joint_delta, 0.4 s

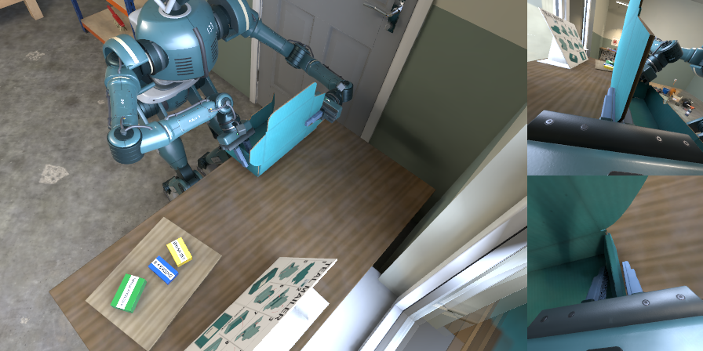R joints 91 36 -95 123 51 -84 91, 469 -94 41, 59 1 -81, 0 -100 -1, 27. L joints 43 38 -33 79 135 -71 -76, 522 122 112, 1 -100 -1, -100 -1 1, 3. Torso joints 257. Base. Camera 966 -598 986, -37 43 -82, 71 70 5

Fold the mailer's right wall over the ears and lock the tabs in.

R496497494498491494505494 L502500498496499494498497
